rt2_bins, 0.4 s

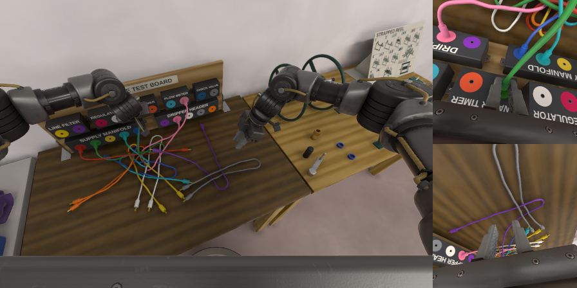R 551 -85 139, -7 41 -91, -98 -17 0, 28. L 662 322 170, 58 24 -78, -38 92 0, 14. Base. Head 0 54. Camera 122 0 724, 58 0 -81, 0 -100 0

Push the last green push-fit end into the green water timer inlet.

0 128 128 128 128 128 128 190 137 131 127 131 124 129 255 128 128 128 128 128
